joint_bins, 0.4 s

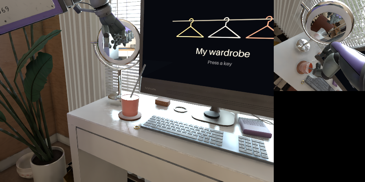R joints 67 112 8 6 -82 -33, 275 -487 281, -22 -7 -97, 79 -60 -13, 8, tips 17 28 104, 18 67 105, 6 36 87, -9 32 78, -18 32 70. Torso joints 591. Camera -445 -394 335, 92 -25 -30, -26 -97 2

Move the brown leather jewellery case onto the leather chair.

101 125 130 87 119 171 24 128 128 128 128 128 128 128 128 128 128 128 128 128 128 128 128
